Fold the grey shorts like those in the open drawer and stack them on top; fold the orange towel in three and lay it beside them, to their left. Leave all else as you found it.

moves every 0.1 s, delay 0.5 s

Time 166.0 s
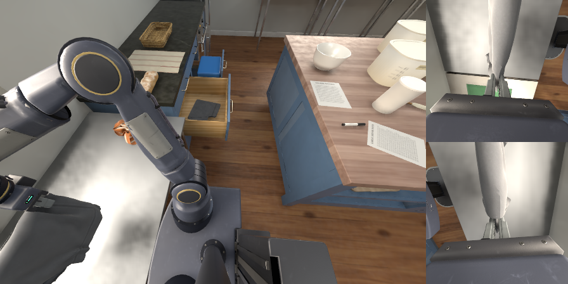C558 R384609267487599501402487512008e455535309 L377610214487599501598513488006e439541158 E414558

hold
hold
hold
hold
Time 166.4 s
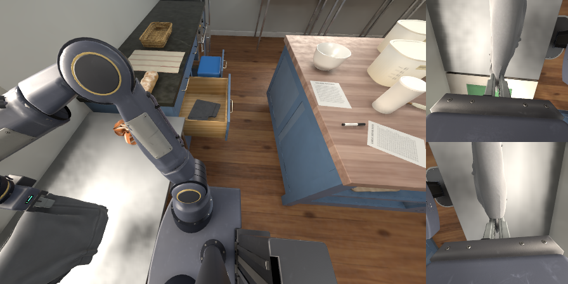C558 R384610267487599501402487512008e455535309 L377610214487599501598513488006e439541158 E414558

hold
B497496500
B492490500
B487483500
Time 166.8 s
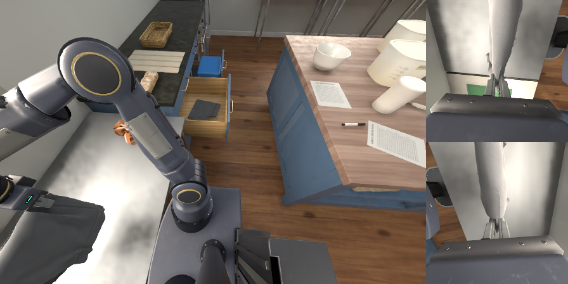C558 R384610267487599501402487512008e455535309 L377610214487599501598513488006e439541158 E414558

B482476500
B478469500
B474464500
B471460500
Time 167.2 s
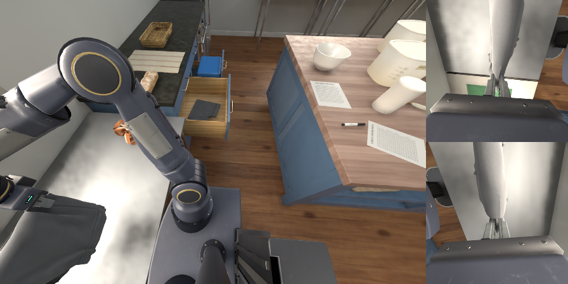C558 R384610267487599501402487512008e456535310 L377610214487599501598513488006e440541158 E414558

B467455500
L502498501 B464452500
B461447500
B459444500
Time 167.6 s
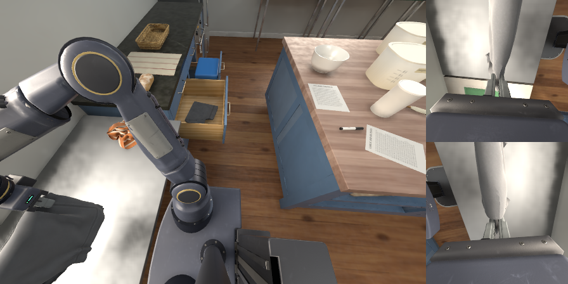C558 R384610267487599501402487512008e456535310 L378610214487599501598513488006e440541158 E414558

B459444500
B457441500
B458443500
B458443500
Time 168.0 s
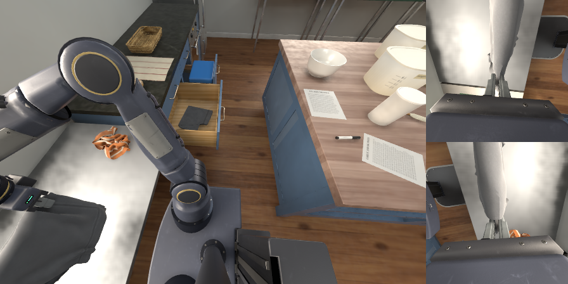C558 R384610267487599501402487512008e456535309 L377610214487599501598513488006e440541158 E414558

B458443500
B460446500
B463450499
B465453500
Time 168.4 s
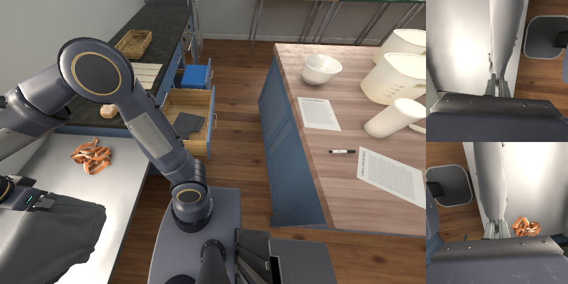C558 R384610267487599501402487512008e455535309 L377610214487599501598513488006e440541158 E414558

B468457500
B471461500
B475466500
B480472500
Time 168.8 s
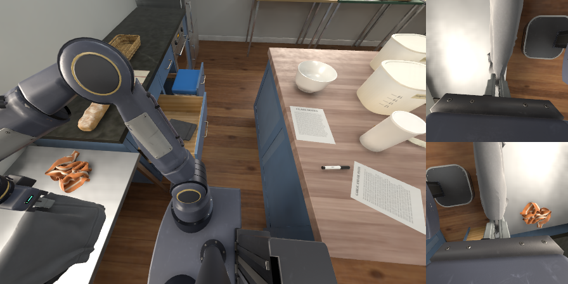C558 R384609267487599501402487512008e455535309 L377610213487599501598513488006e439541157 E414558

B485479500
B489486500
B494492500
B498496500
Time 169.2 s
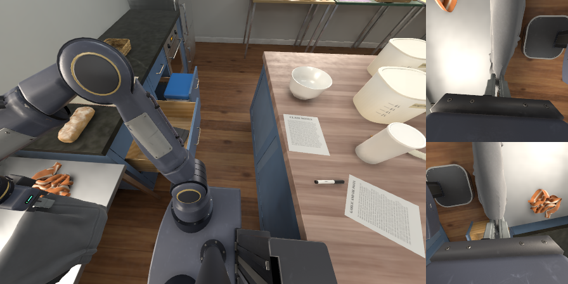C558 R383609267487599501402487512008e455535309 L377610213487599501598513488006e439541157 E414558

B500494500
B500489500
B500482500
B500475500
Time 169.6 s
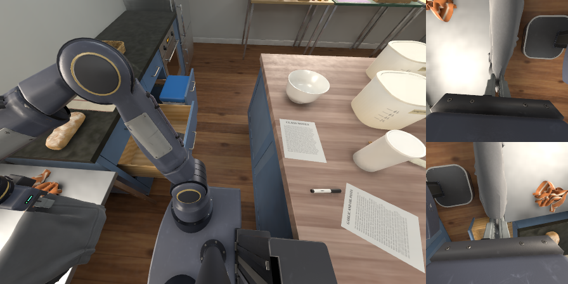C558 R383610267487599501402487512008e455535309 L377610213487599501598513488006e439541157 E414558

B500468500
B500462500
B500457501
B500451501
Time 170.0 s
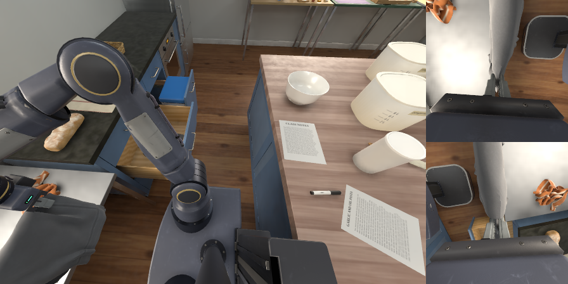C558 R384610267487599501402487512008e455535310 L377610214487599501598513488006e440541158 E414558

B500446500
B500442500
B500438501
B500434501
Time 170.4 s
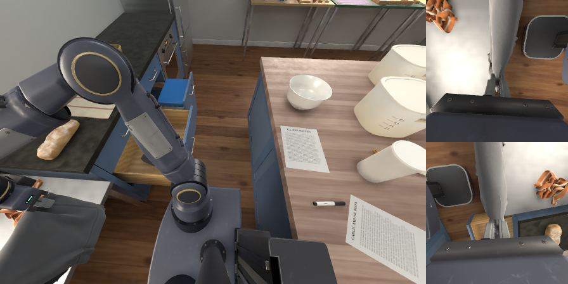C558 R384610267487599501402487512008e455535309 L377610214487599501598513488006e440541158 E414558

B500432500
B500429500
B500428500
B500427501
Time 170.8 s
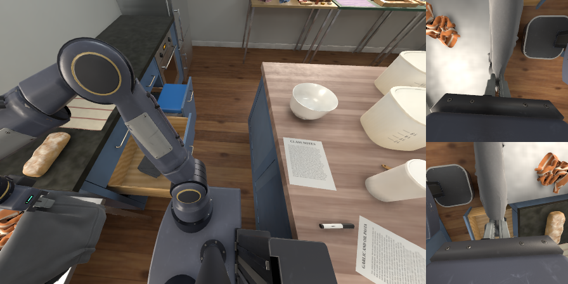C558 R384610267487599501402487512008e455535309 L377610214487599501598513488006e440541158 E414558

B501426501
B501425501
B500428500
R501499498500500501500 B499427500
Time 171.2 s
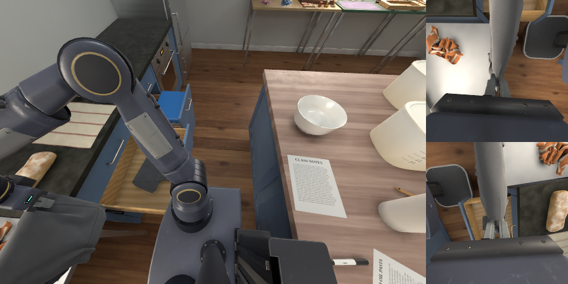C558 R384610267487599501402487512008e456535313 L377610214487599501598513488006e440541162 E414558

B500430500
B500433501
B500436501
B500440500
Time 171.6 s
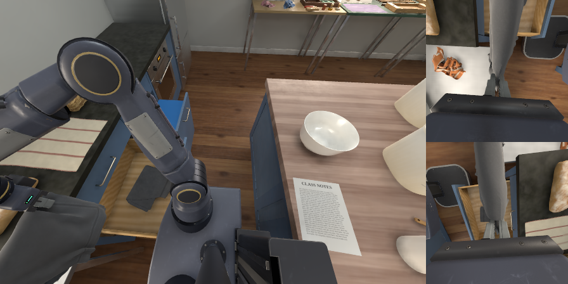C558 R384610267487599501402487512008e455535308 L377610213487599501598513488006e439541157 E414558

B500443500
B500449501
B500455501
B500460500
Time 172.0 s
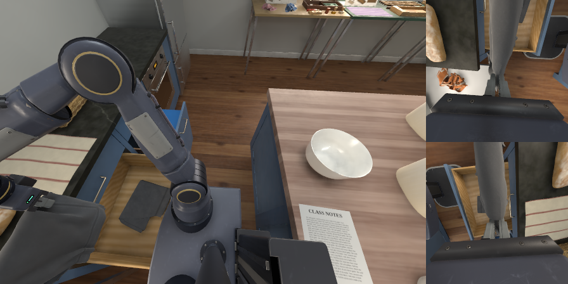C558 R384610267486599501402486512008e456535309 L377610214487599501598513488006e439541157 E414558

B500466500
B500471500
B500478500
B500484500
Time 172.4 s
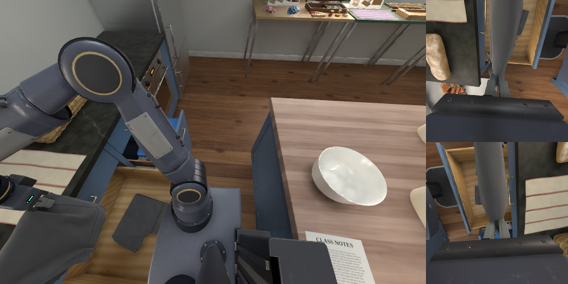C558 R384610267486599501402486512008e456535308 L377610213487599501598513488006e439541157 E414558

B500491500
hold
hold
hold
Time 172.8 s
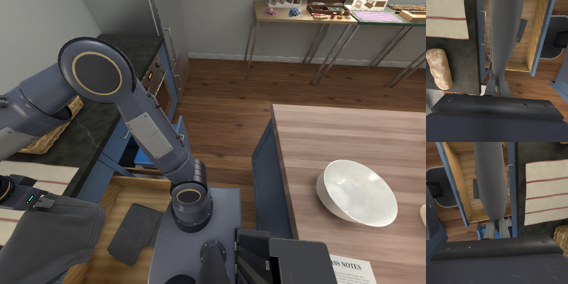C558 R384610267486599501402486512008e456535309 L377610213487599501598513488006e439541157 E414558

hold
hold
E507501
E527502
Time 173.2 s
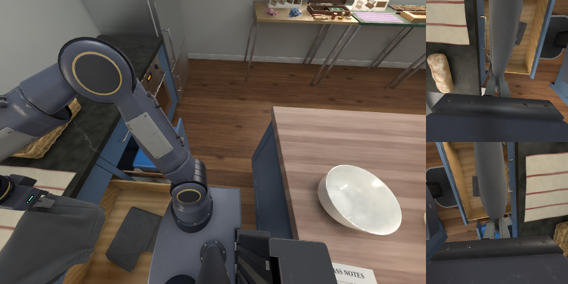C558 R384610267486599501402486512008e456535309 L377610213487599501598513488006e439541157 E414558

E556503
E588504
E616505
E639506
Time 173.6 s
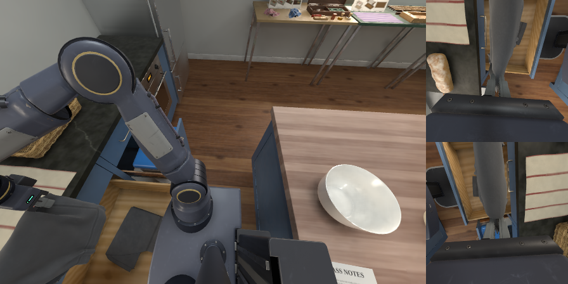C558 R384610267486599501402486512008e456535309 L377610214487599501598513488006e439541158 E414558

E654507
E661508
E658508
E646507
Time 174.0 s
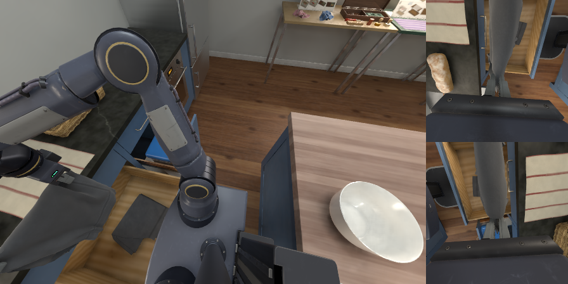C558 R389610283486599503404486525008e467535315 L376610231487599503596513475006e430540167 E422558

E624506
E596504
E562503
hold
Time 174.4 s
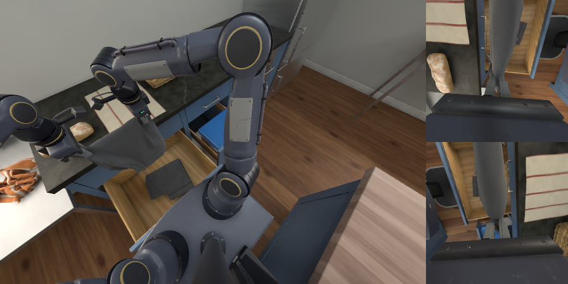C560 R445609344491599511441486580008e525534321 L402609312491599510559513420006e404540228 E461560

hold
hold
hold
hold
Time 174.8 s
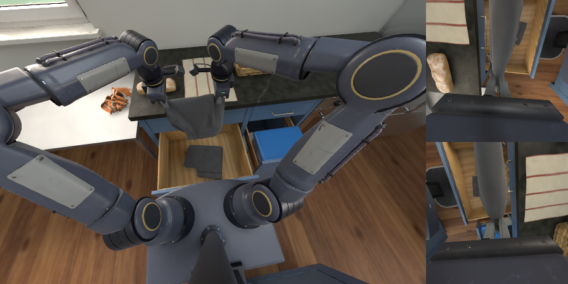C562 R514609358498599514493486599008e569534295 L460609355498599513506513401006e417539283 E494562

hold
R500501497500500500500 L500501498
R499512488498502500500 L500512493498502500500
R499524479496504500500 L499524487496503500500
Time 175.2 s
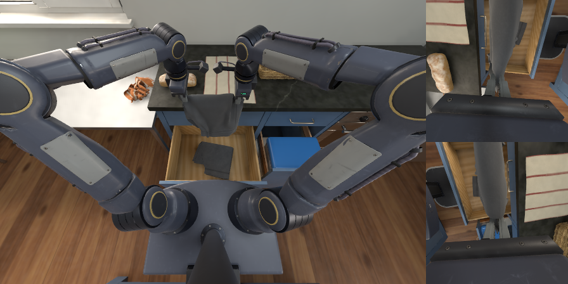C562 R528608356500599514505486599008e575534288 L474609359500599513495513401006e423539293 E500562

R498530475495504501500 L499530485495504501500
R498530475495504501500 L499531485495504501500
R498530476495504500500 L499530485495504500500
R498530477495505500500 L499530485495504500500
R498530478495505500500 L499531485495505500500
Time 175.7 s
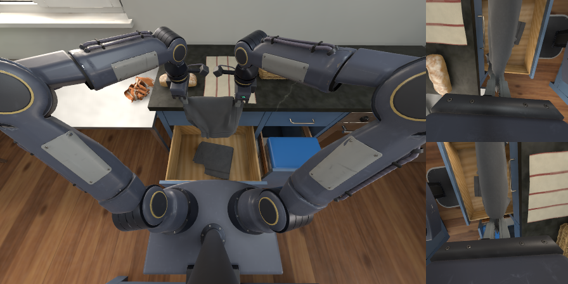C562 R527612353500599512506488599008e575534287 L474612357500599511493511401006e422540293 E500562

R498531478495504501500 L499532485495505500500
R497532479495504501500 L498532486495504500500
R498532481495504501500 L498531486496504501500
R498532483496503500500 L498531486496503501500
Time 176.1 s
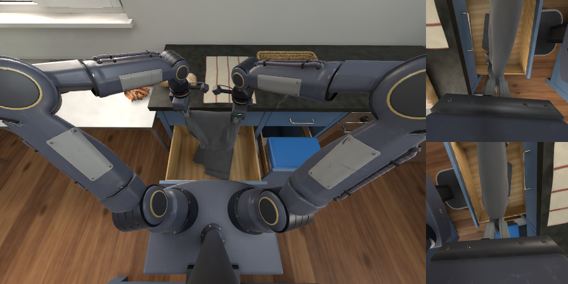C562 R527626343500600504513496599008e575534288 L474626351500600504487504401006e421542296 E500562

R498531484497501500500 L499531487497501500500
R497532484498500501500 L498533487497500500500e498514516
R498532485498500501500 L498532487498500501500e499515517
R498532485497501501500 L498532487498500501500
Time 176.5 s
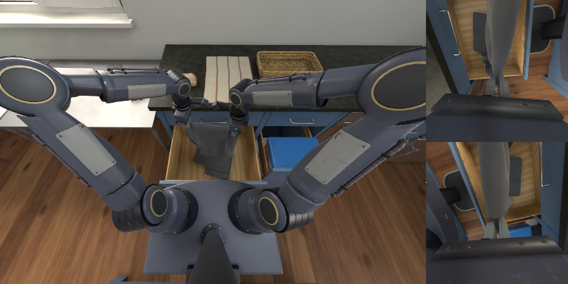C562 R525640335499600496519504598008e574536292 L473640346499600496481496402006e421545301 E500562

R498533485497500501500 L498533487498500500500
R498533486498500500500 L498533488497500500500
R497533487498500500500 L497533488497500501500
R497534487497500501500 L497534488498500501500
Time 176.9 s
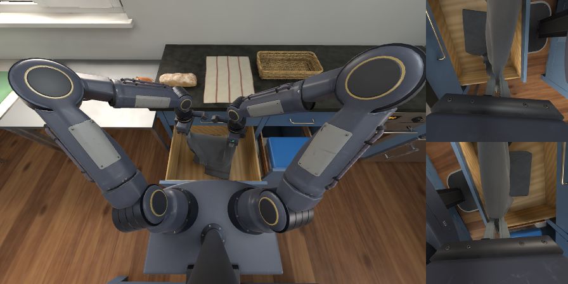C562 R525654328498600492520508598008e571539300 L472654340499600492479492403006e421550307 E500562

R498533488497500501500 L498533488498500500500
R498534488498500501500 L498534487497500500500
R498534489498501501500 L497534488497500501500
R498534490497501500500 L497533488498500501500
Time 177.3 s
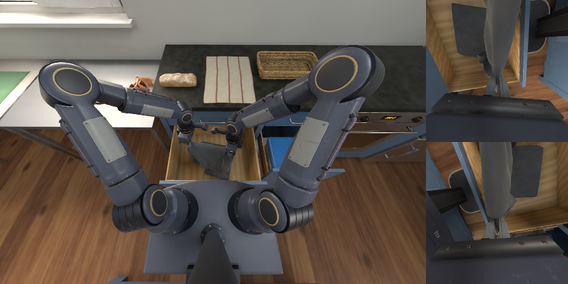C562 R523669322498599488521512597008e565545310 L471669335498599488479488403006e421557314 E500562

R498534491497500500500 L497534488498500501500
R498535491498500501500 L497535488498500501500e505529516
R498533492498500501500 L497533490498500500500e504529514
R499520495 L498520493498500500500
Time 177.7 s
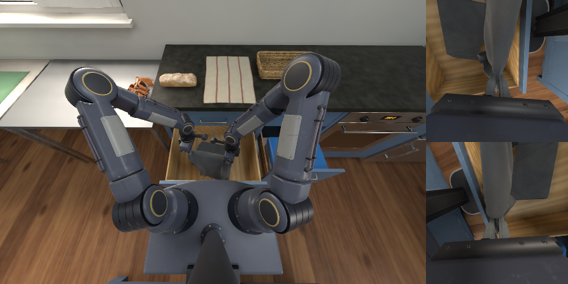C562 R522684317497599484520516597008e557554320 L470684330497599484480484403006e424565322 E500562

R500506498 L499506497
hold
hold
hold
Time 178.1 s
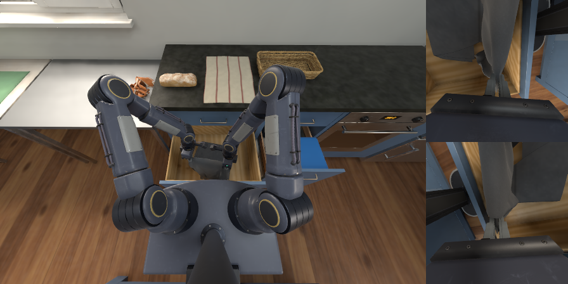C562 R521699314496598481520520596008e548565329 L469699325496598481480480404006e428576329 E500562

hold
L501499500
hold
hold
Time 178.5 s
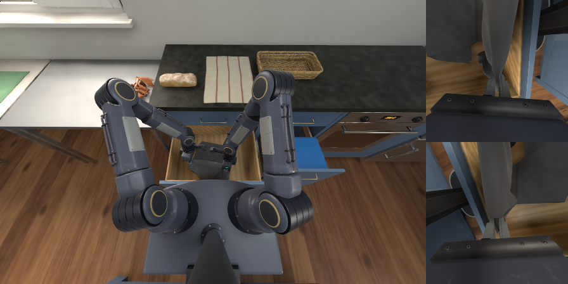C562 R521703313496598480520520596008e545570331 L469703324496598480480479404006e428580332 E500562

hold
hold
hold
hold
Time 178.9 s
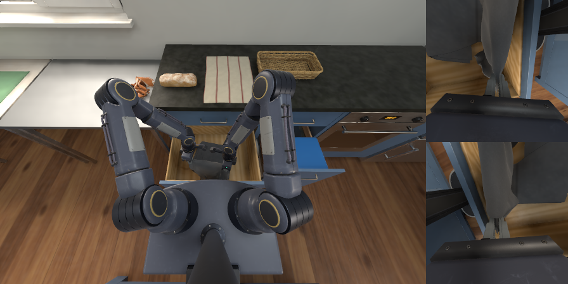C562 R521703313496598480520520596008e545570331 L469703325496598480480479404006e428580332 E500562

hold
hold
hold
hold
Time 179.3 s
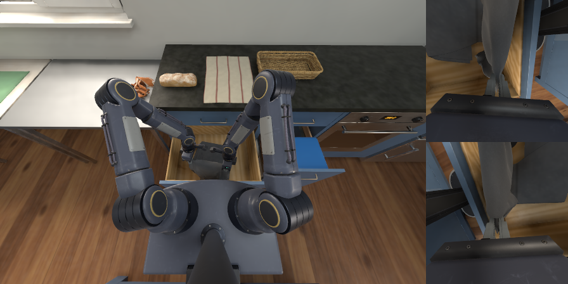C562 R521703313496598480520520596008e545570331 L469703325496598480480479404006e429580332 E500562

hold
hold
hold
hold
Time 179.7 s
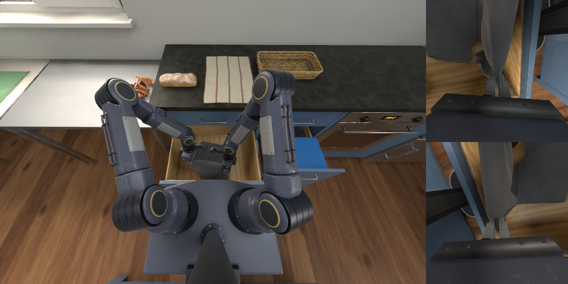C562 R521703313496598480520520596008e545570331 L469703325496598480480479404006e429580332 E500562

hold
hold
hold
R500509497499500500500 L500508497
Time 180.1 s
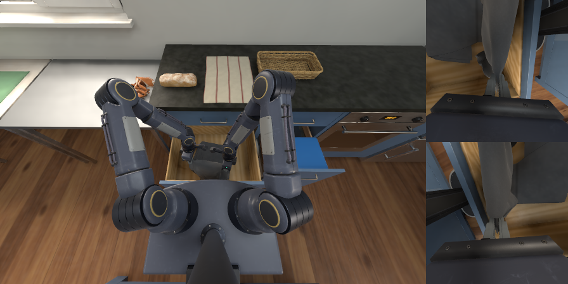C562 R521703313496598480520520596008e545570331 L469703325496598480480479404006e429580332 E500562

R500519495 L500518495499500500500
R500523496498500500500 L500523496
R500522498 L500523498499500500500
R500524500 L500523500
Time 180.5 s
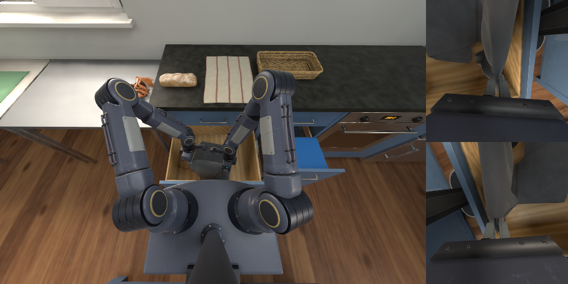C562 R521703313496598480520520596008e545570331 L469703325496598480480479404006e429580332 E500562

R501524503 L500523502
R502523506500501501500 L502523506
R503522510 L503523511
R506520523503500500500 L506520523502500500500
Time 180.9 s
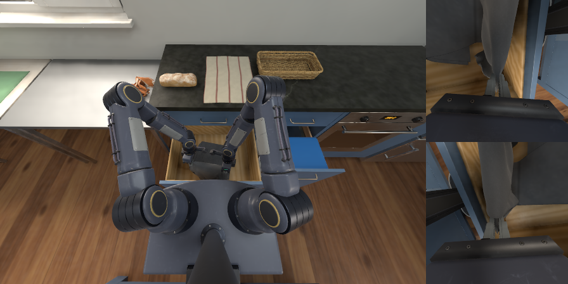C562 R521711312496598478520522595008e542576334 L469711324496598479480478405006e430585334 E500562

R508516534506500498500 L508516534505500499500
R509511538507500498500 L509511538507501498500e503512502
R508506536507500499500 L508506536507501498500e501509501
R508504534507500499500 L508503535508500499500e502507501
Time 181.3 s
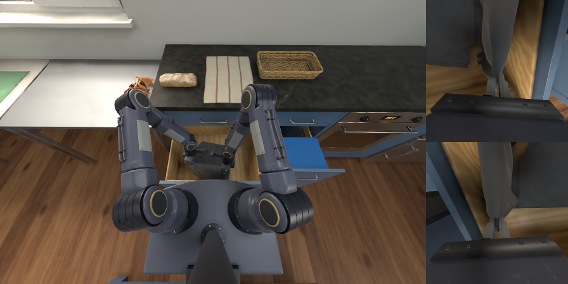C562 R522721314495597478520523595008e540587337 L469721326496597478480478405006e433595337 E500562

R507504531507500498500 L507504532508500499500e503506501
R507507531508500498500 L507507531508500498500e508507502
R507510529509501498500 L507510529509500498500e509508502
R507514529510501498500 L507513528510500498500
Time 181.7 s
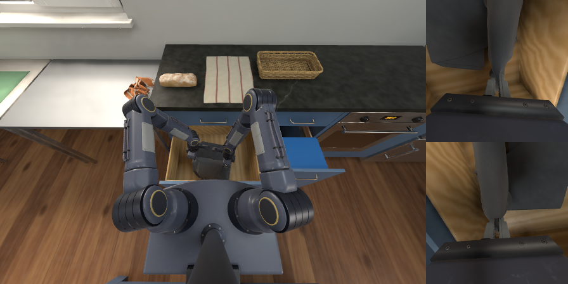C562 R525728328497599486521515597008e543593339 L472728340497599485479485403006e435602338 E500562

R505516526509500498500 L506515525509500498500
R503510516506500499500 L503510515506500498500
L501503505
hold
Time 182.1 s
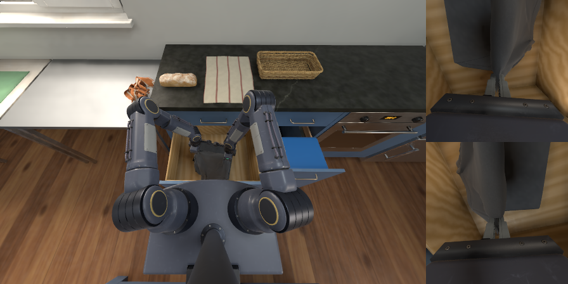C562 R527730341499600495520505598008e543595339 L475730352499600495479494402006e436605339 E500562

hold
hold
hold
R501499500501500500500
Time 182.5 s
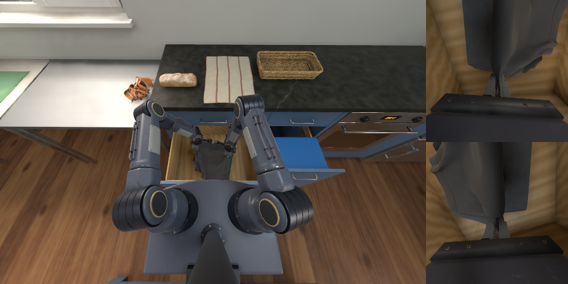C562 R529736351501600506521494598008e535600338 L477736362502600506479507402006e440610339 E500562

hold
hold
R500499499
hold
R502503504502500499500 L502503504502500500500
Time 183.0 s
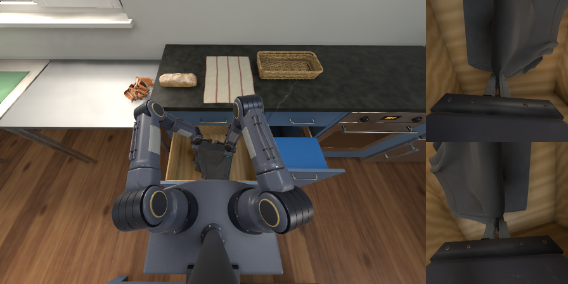C562 R529736351501600506521494598008e534600338 L477736362502600506479507402006e440610340 E500562

R507512515504500499500 L507512515505500499500
R510519523506500499500 L511519522507500499500
R511522524507500498500 L510521524507500499500
R508521521508500498500 L508520522507500498500
R506521520507500499500 L506521521506500498500
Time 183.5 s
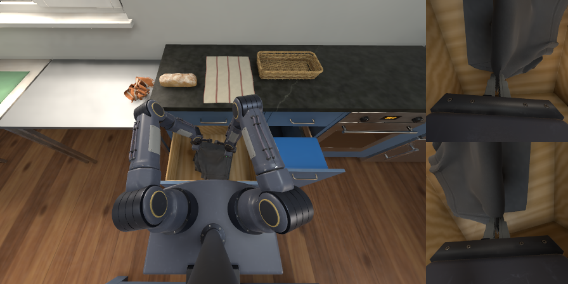C562 R529736351501600507521493598008e534600338 L477736363502600507479507402006e440610340 E500562

R505521519506500499500 L504521518505500499500
R505521517505500499500 L504521516505500499500
R503520514505500499500 L503520514505500499500
R503519511504500499500 L502519511505500499500
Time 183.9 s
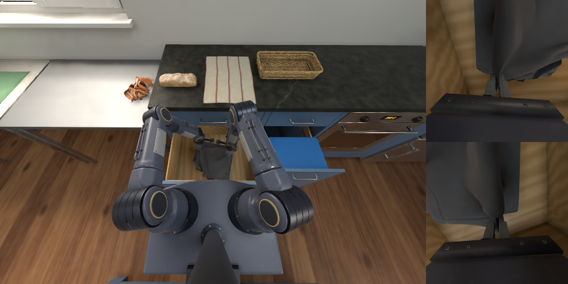C562 R533745360504599515521485597008e531608338 L481744372503599515479516403006e445618340 E500562

R502518508503500499500 L502518508504500499500
R502517506503500499500 L501518506
R501513504503500500500 L501513504502500500500
R500507502 L500506502
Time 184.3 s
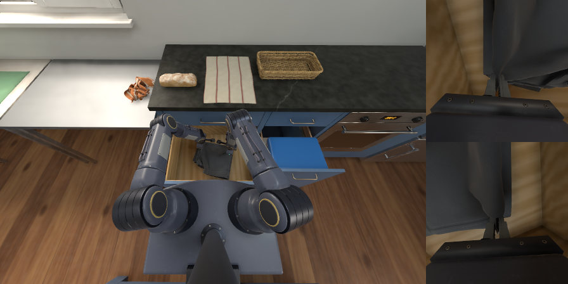C562 R535754368505597522520477595007e529619337 L483754379505597522479523405006e448629338 E500562

hold
hold
hold
R501502498500500499528 L500501499501499500530
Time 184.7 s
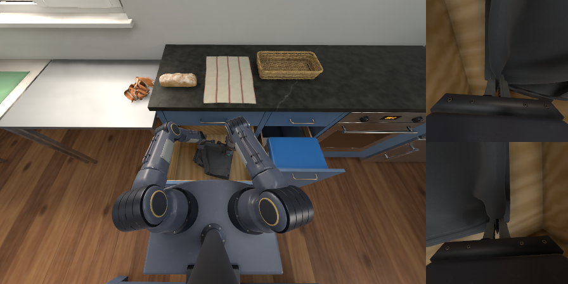C562 R536762371506596526520473594008e529629335 L484762383506596526480526406006e451639335 E500562

hold
L500500499500500500500
hold
hold
hold
